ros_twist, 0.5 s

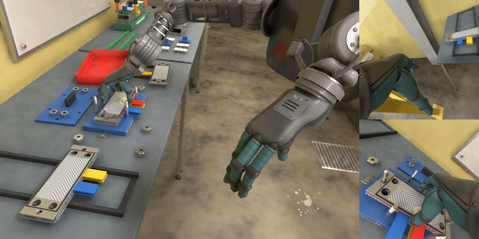R 521 -361 43, 0 -2 -100, 76 -65 1, 70, tips 15 4 124, 24 90 125, 7 90 125, -10 41 59. L 496 235 229, 0 0 -100, -100 0 0, 96, tips 15 12 123, 21 -106 124, 4 -106 125, -12 -107 122. Base. Camera 792 433 533, -46 -69 -56, -85 53 5

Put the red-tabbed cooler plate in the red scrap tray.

right_twist: {linear: {x: 0.002, y: 0.000, z: 0.016}, angular: {x: 0.00, y: 0.00, z: -0.02}}
right_gripper: {position: 0.055}
right_thumb: {thumb_x: 0.000, thumb_y: 0.000, thumb_z: 0.000}
right_index: {index_x: 0.000, index_y: 0.000, index_z: 0.000}
right_middle: {middle_x: 0.000, middle_y: 0.000, middle_z: 0.000}
right_ring: {ring_x: 0.000, ring_y: 0.002, ring_z: -0.003}
left_twist: {linear: {x: 0.000, y: 0.000, z: 0.000}, angular: {x: 0.00, y: 0.00, z: 0.00}}
left_gripper: {position: 0.096}
left_thumb: {thumb_x: 0.000, thumb_y: 0.000, thumb_z: 0.000}
left_index: {index_x: 0.000, index_y: 0.000, index_z: 0.000}
left_middle: {middle_x: 0.000, middle_y: 0.000, middle_z: 0.000}
left_ring: {ring_x: 0.000, ring_y: 0.000, ring_z: 0.000}
cmd_vel: {linear: {x: 0.000, y: 0.000}, angular: {z: 0.000}}
